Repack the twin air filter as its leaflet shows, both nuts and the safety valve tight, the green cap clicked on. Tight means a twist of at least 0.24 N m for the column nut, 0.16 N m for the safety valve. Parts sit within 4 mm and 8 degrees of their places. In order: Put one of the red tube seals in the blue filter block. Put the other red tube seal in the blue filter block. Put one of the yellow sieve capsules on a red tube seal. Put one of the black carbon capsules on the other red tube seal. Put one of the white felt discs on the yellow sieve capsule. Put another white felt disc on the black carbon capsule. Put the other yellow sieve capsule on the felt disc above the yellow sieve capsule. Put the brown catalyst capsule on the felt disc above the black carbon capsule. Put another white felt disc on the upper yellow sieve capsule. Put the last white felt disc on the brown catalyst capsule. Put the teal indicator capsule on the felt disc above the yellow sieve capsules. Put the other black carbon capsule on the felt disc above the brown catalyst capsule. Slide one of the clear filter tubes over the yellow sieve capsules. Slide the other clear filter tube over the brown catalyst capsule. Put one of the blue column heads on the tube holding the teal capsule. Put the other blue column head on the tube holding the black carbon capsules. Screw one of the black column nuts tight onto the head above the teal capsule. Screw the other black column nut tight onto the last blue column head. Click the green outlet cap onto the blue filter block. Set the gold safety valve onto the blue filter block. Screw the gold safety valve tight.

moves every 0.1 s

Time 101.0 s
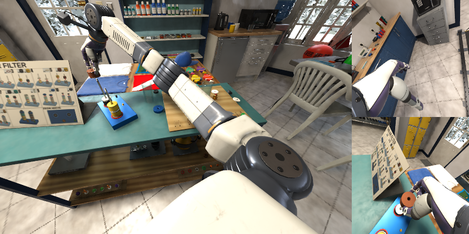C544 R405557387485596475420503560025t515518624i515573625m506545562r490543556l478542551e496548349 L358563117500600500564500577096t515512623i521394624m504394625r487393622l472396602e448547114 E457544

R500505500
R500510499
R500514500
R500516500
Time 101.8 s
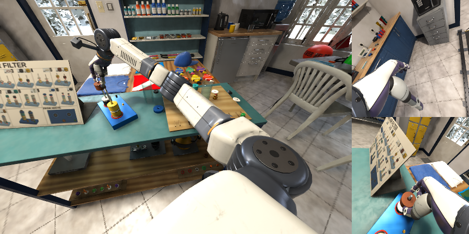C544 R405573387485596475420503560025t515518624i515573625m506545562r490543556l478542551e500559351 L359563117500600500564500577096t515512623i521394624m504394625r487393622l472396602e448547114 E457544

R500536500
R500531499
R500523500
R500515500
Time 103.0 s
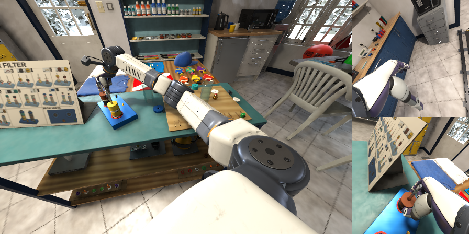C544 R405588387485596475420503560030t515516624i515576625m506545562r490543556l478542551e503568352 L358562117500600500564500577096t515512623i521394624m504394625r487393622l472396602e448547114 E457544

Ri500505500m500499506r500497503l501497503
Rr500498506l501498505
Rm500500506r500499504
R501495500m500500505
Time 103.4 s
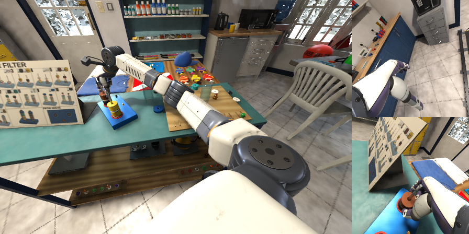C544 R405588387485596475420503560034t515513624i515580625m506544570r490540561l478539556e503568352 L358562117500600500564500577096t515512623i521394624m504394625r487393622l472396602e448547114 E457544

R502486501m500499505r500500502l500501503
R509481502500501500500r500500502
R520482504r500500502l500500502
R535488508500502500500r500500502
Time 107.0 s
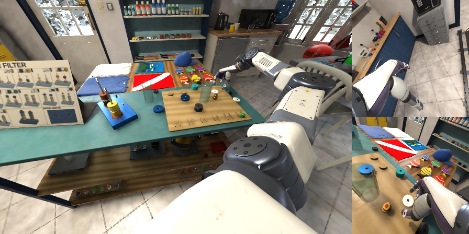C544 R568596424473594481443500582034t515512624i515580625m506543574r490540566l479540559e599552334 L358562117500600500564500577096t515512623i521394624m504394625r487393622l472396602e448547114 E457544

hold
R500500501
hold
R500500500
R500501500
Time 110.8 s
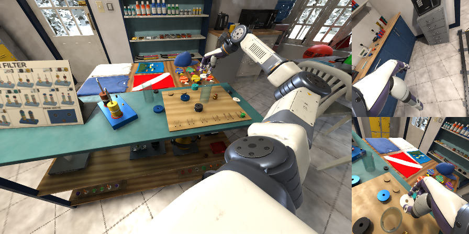C544 R541573417474595483442499582016t515524624i516566625m507545564r490543557l478541551e598553335 L358562117500600500564500577096t515512623i521394624m504394625r487393622l472396602e448547114 E457544

R454471479501500500500t501515496i501486496
R455472479l500501500
R454473479e481511518
R453474479500500501500e477509520
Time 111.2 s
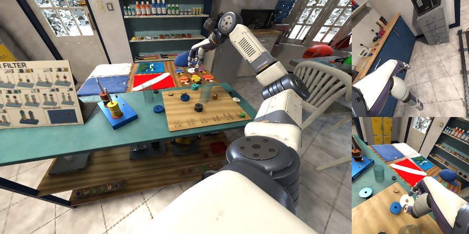C544 R519560407474595484442498582016t515524624i515566625m507545563r489543556l478542551e592557341 L358563117500600500564500577096t515512623i521394624m504394625r487393622l472396602e448547114 E457544

R452478479
R451482478
R450486477501500500500
R449489477
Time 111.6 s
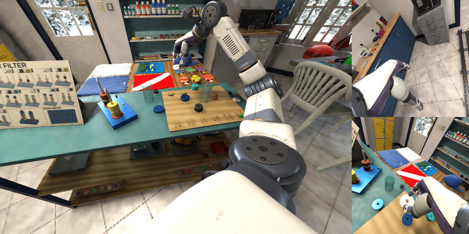C544 R499553398473595485443497582016t515524624i515567625m507545563r489543556l478542551e581560349 L358563117500600500564500577096t515512623i521394624m504394625r487393622l472396602e448547114 E457544

R448493476
R448497477500499501500
R448501477501499501500
R448505476t501512497i502488497r500500499
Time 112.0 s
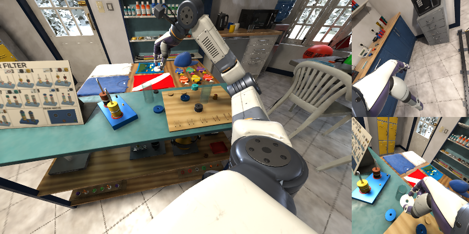C544 R480552390473595485442496581016t515524624i515567625m507545563r489543556l478542551e566562355 L358563117500600500564500577096t515512623i521394624m504394625r487393622l472396602e448547114 E457544

R448506476t500508498i501493498e466502510
R448508477t500506499i501494499m500500501r501500500l501499500
R449508477501500501500r500500501l501499501
R449508477m500499502
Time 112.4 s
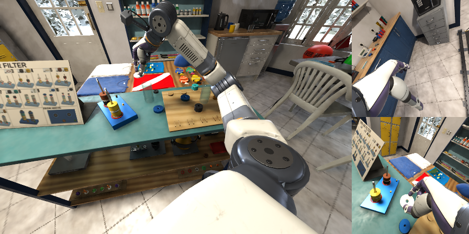C544 R457555379472595486442495581016t515524624i515567626m507545564r490543557l478541552e551563359 L358563117500600500564500577096t515512623i521394624m504394625r487393622l472396602e448547114 E457544

R448508476t501506499r500500501
R449508476501500500500
R448508476
R450508477
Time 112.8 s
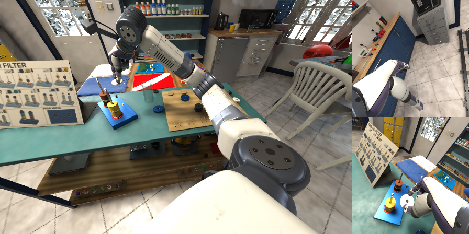C544 R435558369472595487442494581016t515524624i515567626m507544565r490543557l478541552e532564360 L358563117500600500564500577096t515512623i521394624m504394625r487393622l472396602e448547114 E457544

R460507482
R471505487
R485503493e487497498
R494501497e498496500
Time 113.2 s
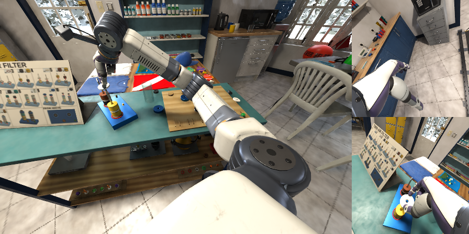C544 R425560364473595487442495581016t515524624i515567626m507544565r490543557l478541552e521563358 L359563117501600500564500577096t515512623i521394624m504394625r487393622l472396602e448547114 E457544

Re500499500
hold
hold
hold
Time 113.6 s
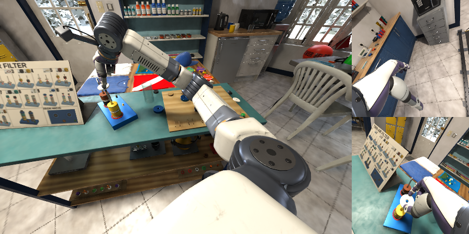C544 R425560364472595487442494581016t515524624i515567626m507544565r490543557l478541552e521563358 L358563117500600500564500577096t515512623i521394624m504394625r487393622l472396602e448547114 E457544

R501501501497500502500
R502502502494500503500
R502505503493500503500
R502507503493500502500
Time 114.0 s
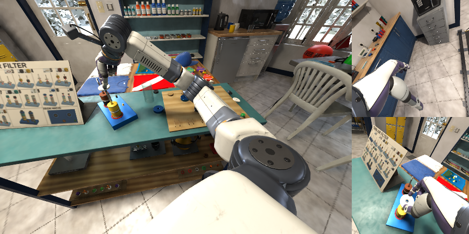C544 R425561365469593480442498582016t515524624i515567626m507544565r490543557l478541552e522565358 L358563117500600500564500577096t515512623i521394624m504394625r487393622l472396602e448547114 E457544

R501510502
R500515501
R500525500
R500534500
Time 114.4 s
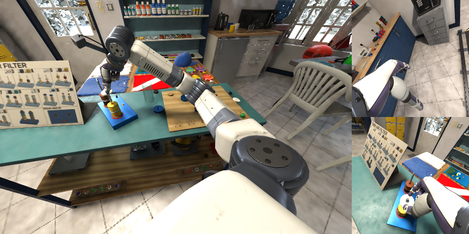C544 R425567365469592478442500582016t515524624i515567626m507544565r490543557l478541552e525569358 L359563117500600500564500577096t515512623i521394624m504394625r487393622l472396602e448547114 E457544

R500538500
R500534500
R501524499
R500515500
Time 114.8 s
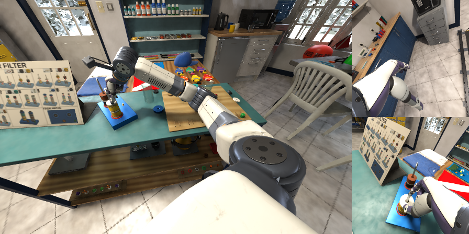C544 R426581365469592478442500582016t515525624i515567626m507544565r490543557l478541552e528577357 L358563117500600500564500577096t515512623i521394624m504394625r487393622l472396602e448547114 E457544

R500507500
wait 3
Rt500504499i500496499m500500501r500499501l500500501
Rt500498500i500503500m500501503r500499502
Rt500491500i500511500m500500504r500497504l501498506
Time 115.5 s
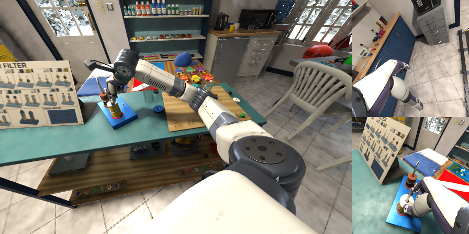C544 R426583365469592478442500582016t515524624i515567625m507544566r490542559l478541553e529578357 L358563117500600500564500577096t515512623i521394624m504394625r487393622l472396602e448547114 E457544

Rt500488500i500514500m500497506r500499506l500499503
Rt500491500m499499507
Rr500501503l500500502
Rr500500502l500500502
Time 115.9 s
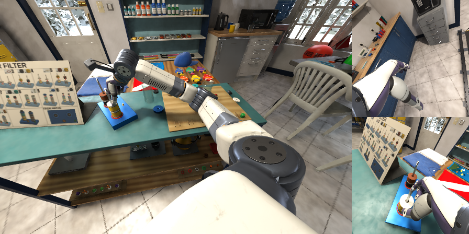C544 R426583365469592478442500582033t515513624i515581626m506543574r490541564l478540557e529578357 L358563117500600500564500577096t515512623i521394624m504394625r487393622l472396602e448547114 E457544

hold
R502495501l501500501
R505487503e503491503
R514481509e511488504
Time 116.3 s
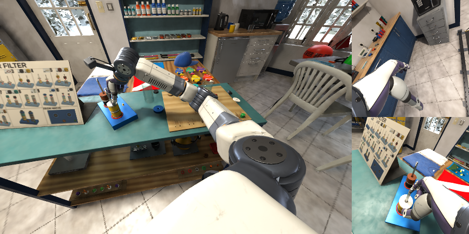C544 R426580366469592478442500582034t515513624i515581626m506544575r490540566l479540559e529576358 L359563117500600500564500577096t515512623i521394624m504394625r487393622l472396602e448547114 E457544

R528481516499501501500l500499501
R541483518499502501500
R551486516499503501500
R555486514500504501500
